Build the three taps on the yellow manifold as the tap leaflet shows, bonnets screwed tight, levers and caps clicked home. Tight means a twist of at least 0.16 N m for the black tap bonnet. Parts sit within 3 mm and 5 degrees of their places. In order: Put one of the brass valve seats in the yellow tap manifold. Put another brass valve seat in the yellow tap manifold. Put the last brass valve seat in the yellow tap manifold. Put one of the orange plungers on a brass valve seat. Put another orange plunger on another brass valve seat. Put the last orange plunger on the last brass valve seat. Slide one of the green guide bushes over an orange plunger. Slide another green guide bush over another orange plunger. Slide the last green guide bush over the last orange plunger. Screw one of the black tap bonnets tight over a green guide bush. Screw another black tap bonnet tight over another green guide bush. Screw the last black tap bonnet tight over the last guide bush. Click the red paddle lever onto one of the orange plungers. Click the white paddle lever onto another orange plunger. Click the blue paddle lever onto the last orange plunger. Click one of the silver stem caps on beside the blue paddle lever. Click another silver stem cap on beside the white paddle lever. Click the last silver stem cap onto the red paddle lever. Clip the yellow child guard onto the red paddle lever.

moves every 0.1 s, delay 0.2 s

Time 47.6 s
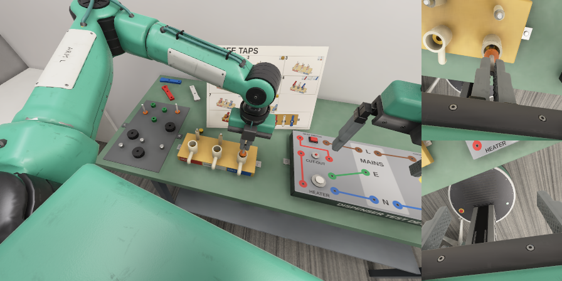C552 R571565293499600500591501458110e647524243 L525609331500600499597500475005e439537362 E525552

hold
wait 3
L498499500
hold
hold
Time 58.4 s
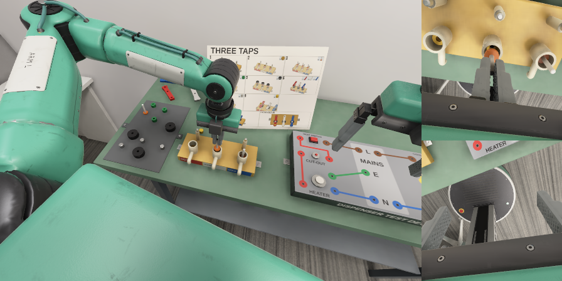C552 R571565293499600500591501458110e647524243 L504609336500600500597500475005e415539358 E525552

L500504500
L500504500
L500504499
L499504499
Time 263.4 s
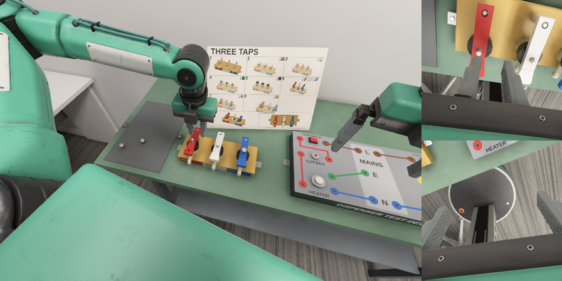C552 R571566293499600500591501458110e647524243 L483605342500600500597500476027e392535346 E525552

L452519512
L452522512
L452524512
L452524512
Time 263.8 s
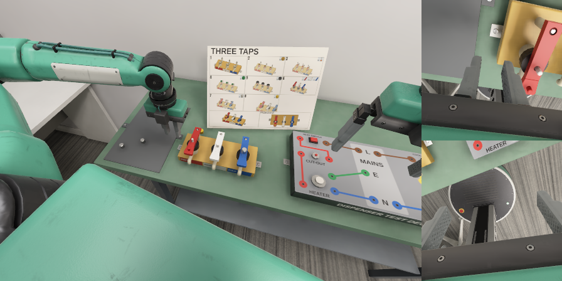C552 R571565293499600500591501458110e647524243 L463613348500600500597500476027e372545332 E525552

L452524513
L456522512
L462519509500500500500
L472513507
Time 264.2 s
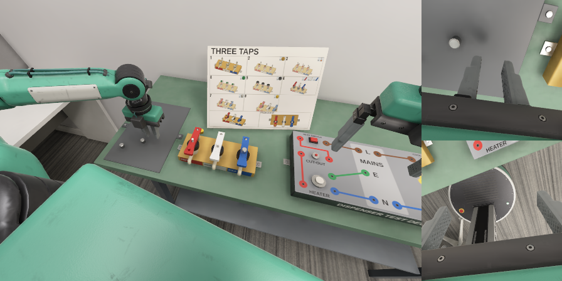C552 R571565294499600500591501458110e648524244 L442624354500600500597500476027e359554315 E525552

L482508504
L491504502
hold
hold
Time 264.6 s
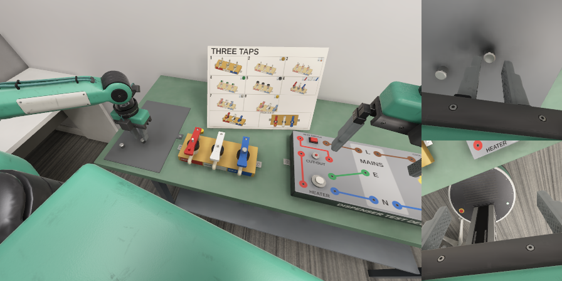C552 R571565294499600500591501458110e648524244 L433628356500600500597500476027e355556308 E525552

L500498499
hold
L501501499
L501506500
L501509500
L501510500
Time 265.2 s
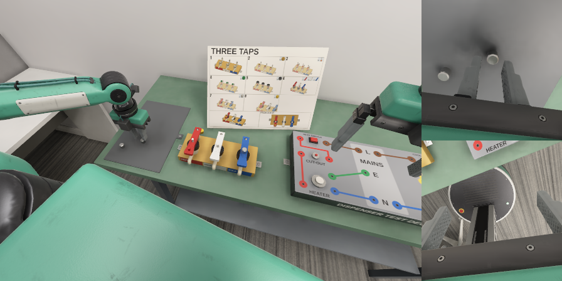C552 R571565294499600500591501458110e648524244 L433629356500600500597500476027e355556309 E525552

L501508499
L501506499
L500503499
L500501499
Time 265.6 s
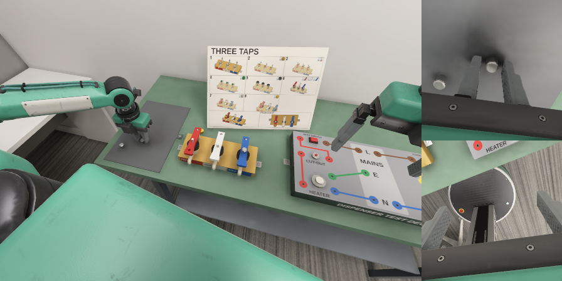C552 R571565294499600500591501458110e648524244 L433633357500600500597500476027e356556310 E525552

hold
hold
L500498499500500500481
hold
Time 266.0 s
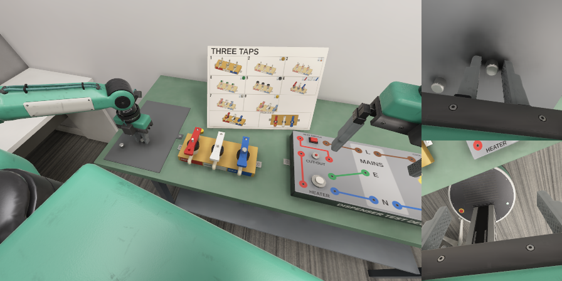C552 R571565294499600500591501458110e648524244 L433634357500600500597500476027e356556310 E525552

hold
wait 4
L501499498
L502499498
hold
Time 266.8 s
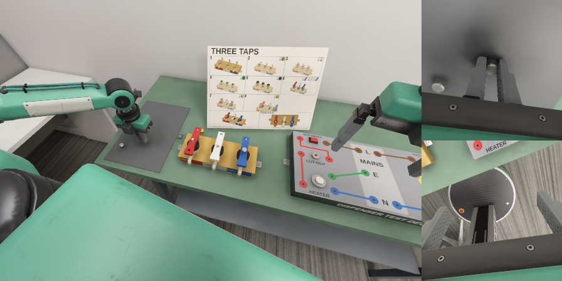C552 R571565294499600500591501458110e648524244 L433634357500600500597500476014e356556310 E525552

hold
hold
L504494497
L510489496
L518484494
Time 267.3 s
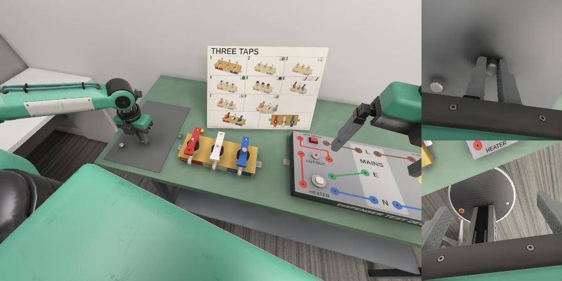C552 R571565294499600500591501458110e648524244 L434634356500600499597500476014e356556310 E525552

L526480492
L535475489e517487526
L540473487e523483532
L542471487e526481534
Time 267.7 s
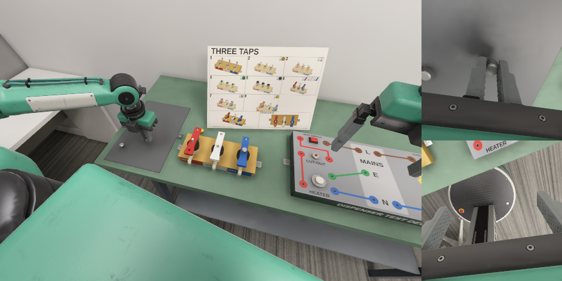C552 R571565294499600500591501458110e648524244 L442627354500600500597500476014e361553318 E525552

L542471487
L543471487500500500500
L542474487
L542478486
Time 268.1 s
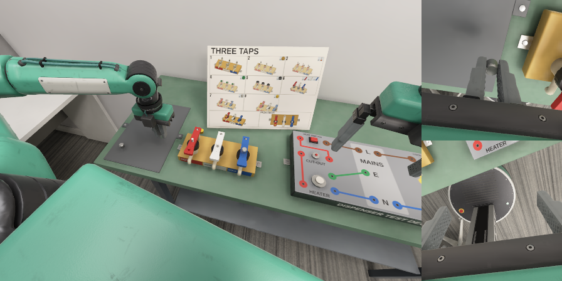C552 R571565294499600500591501458110e647524244 L461614349500600500597500476014e372544332 E525552

L542483486
L542489487500500500500e544480529
L542494488e547482527
L543498488e548487525
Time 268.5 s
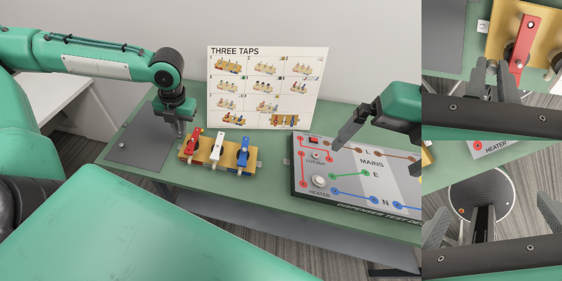C552 R571565293499600500591501458110e647524244 L479606344500600500597500476014e390536345 E525552

L541502487e547494522
L536504489e543495517
L530506490
L520504493
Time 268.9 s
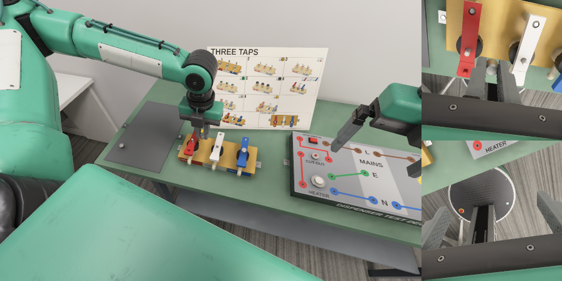C552 R571566293499600500591501458110e647524244 L497607339500600500597500476014e410532355 E525552

L512502496
L505501498
hold
L499499499
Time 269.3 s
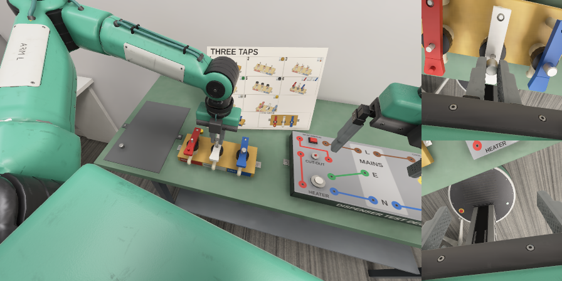C552 R571566293499600500591501458110e647524244 L505609336500600500597500476014e417532357 E525552

L499499499
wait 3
L499500500
hold
L499499499
L499499499
hold
L499500499
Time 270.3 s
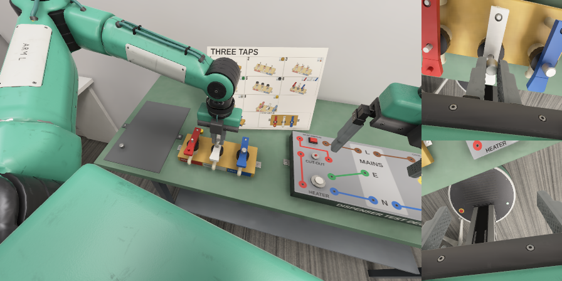C552 R571566293499600500591501458110e647524243 L505609337500600500597500476014e417532357 E525552

L498501499
L498503499
L499504499
L500505499
L500505499
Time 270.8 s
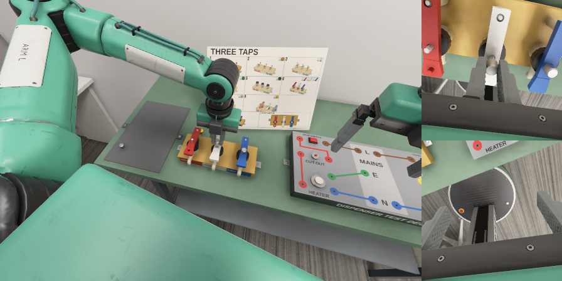C552 R571566293499600500591501458110e647524244 L504610337500600500597500476014e416533357 E525552

L499505499
L499505499
L500503499
L500501499
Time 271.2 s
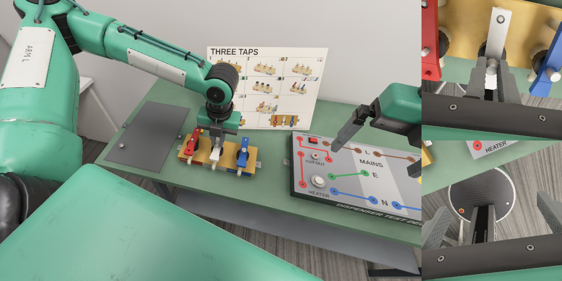C552 R571566293499600500591501458110e647524243 L504612337500600500597500476014e417534358 E525552

hold
hold
hold
L499503499
L500506499
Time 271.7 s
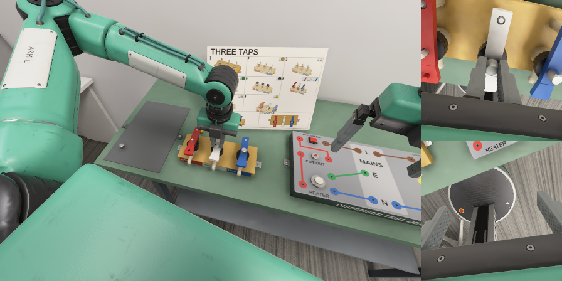C552 R571566293499600500591501458110e647524243 L504613337500600500597500476014e417535358 E525552

L500507499
L499509499
L499510499
L499511499
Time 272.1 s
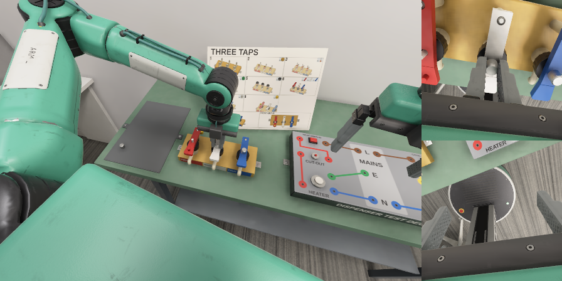C552 R571566294499600501591501458110e647524244 L505614337500600500597500476014e417536358 E525552

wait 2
L499508499
L499505499
L499501499
L499499499
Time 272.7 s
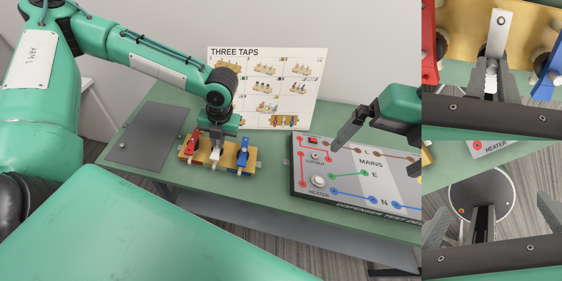C552 R571566294499600500591501458110e647525244 L504614337500600500597500476014e417536358 E525552

L500498499
hold
hold
hold
